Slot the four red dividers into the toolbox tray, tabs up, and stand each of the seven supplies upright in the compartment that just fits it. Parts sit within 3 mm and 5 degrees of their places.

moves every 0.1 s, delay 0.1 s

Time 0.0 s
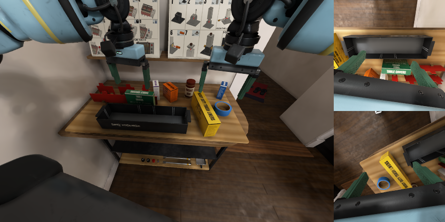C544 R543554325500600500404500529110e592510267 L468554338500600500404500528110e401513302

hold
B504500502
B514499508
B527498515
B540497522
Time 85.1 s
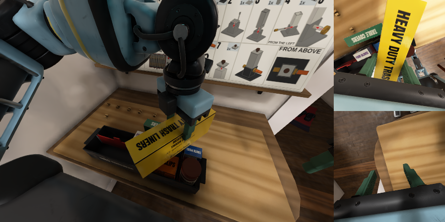C544 R596574272499600500404499528066e640528209 L505560294500600501554501416056e432511310

L439498504500531501500e440517493
L439498504500531501500e439520488
L439498504499530501500e441520482
L443500504499528501500e443521478
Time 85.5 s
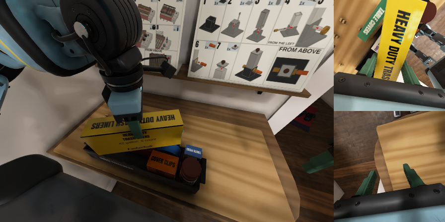C544 R596574272499600500404499528066e640528209 L478560296500600501510501401056e406518307

L449505504500526501500e451521476
L461515502500520501500e462521479
L474523501500513501500e472520484
L487525501499506501500e486514491
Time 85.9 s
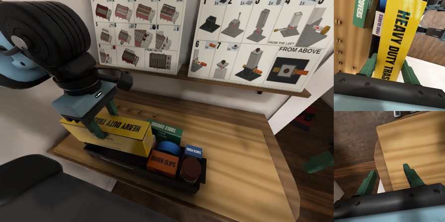C544 R596574273499600500404499528066e640528210 L459565297501600501476501403056e385528297

L496521500499502501500
L500510500
L501502500
hold
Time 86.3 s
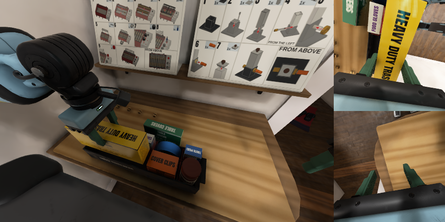C544 R596574272499600500404499528066e640528210 L457572297500600500472500404056e381533294

hold
L501499500
L501502501
L501511501
L500520500
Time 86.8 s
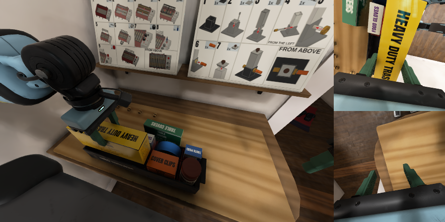C544 R596574273499600500404499528066e640528210 L457574297500600500472500404056e381533294

L499529499
L499533499
L499531499
L499527499e498510499
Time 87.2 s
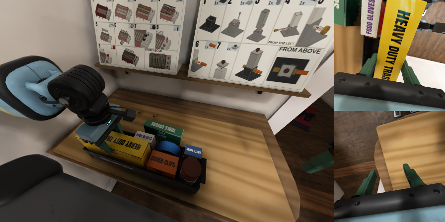C544 R596574272499600500404499528066e640528210 L457587297500600500472500404056e380539294

L499520499e499506499
L499514499e499504499
L500506499
hold
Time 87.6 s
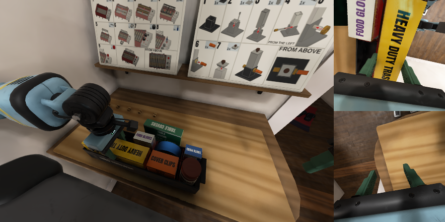C544 R596574273499600500404499528066e640528210 L457596297500600500472500404056e379543293

hold
L500501500500500500510
hold
hold
